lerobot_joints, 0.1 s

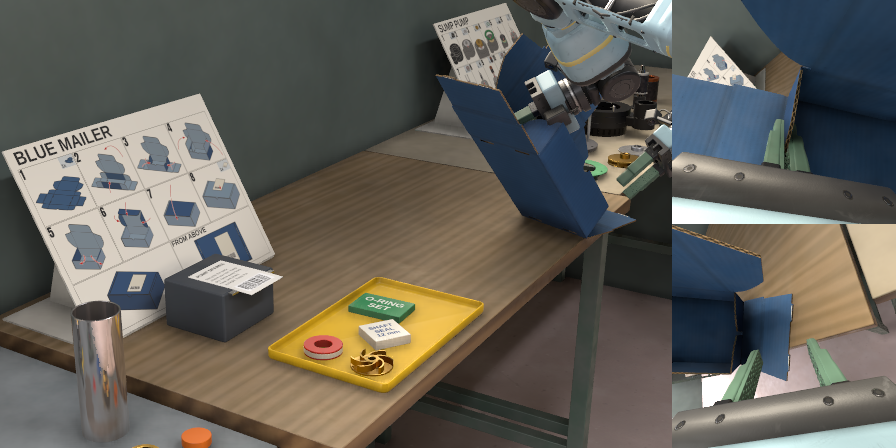R joints -4 81 -23 131 23 -16 84, 340 -280 830, 55 51 -66, 1 -80 -60, 57. L joints 125 -10 -123 102 59 -99 79, 486 4 978, 77 40 -50, -20 -60 -78, 3. Torso joints 458. Base. Camera -187 1602 1436, 50 -79 -34, -85 -53 0
{"right_j1.pos": -4.1, "right_j2.pos": 81.0, "right_j3.pos": -23.4, "right_j4.pos": 131.2, "right_j5.pos": 22.8, "right_j6.pos": -15.9, "right_j7.pos": 84.3, "right_grip.pos": 52, "left_j1.pos": 125.0, "left_j2.pos": -10.0, "left_j3.pos": -122.7, "left_j4.pos": 102.5, "left_j5.pos": 58.7, "left_j6.pos": -99.4, "left_j7.pos": 79.3, "left_grip.pos": 2, "t1.pos": 458.2, "forward.pos": 0.0, "left.pos": 0.0, "turn_left.pos": 0.0}

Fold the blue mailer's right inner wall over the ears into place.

{"right_j1.pos": -20.4, "right_j2.pos": 80.2, "right_j3.pos": -9.4, "right_j4.pos": 130.0, "right_j5.pos": 17.0, "right_j6.pos": -12.6, "right_j7.pos": 96.5, "right_grip.pos": 52, "left_j1.pos": 125.0, "left_j2.pos": -10.3, "left_j3.pos": -122.9, "left_j4.pos": 102.4, "left_j5.pos": 58.7, "left_j6.pos": -99.8, "left_j7.pos": 79.2, "left_grip.pos": 0, "t1.pos": 457.7, "forward.pos": 0.0, "left.pos": 0.0, "turn_left.pos": 0.0}
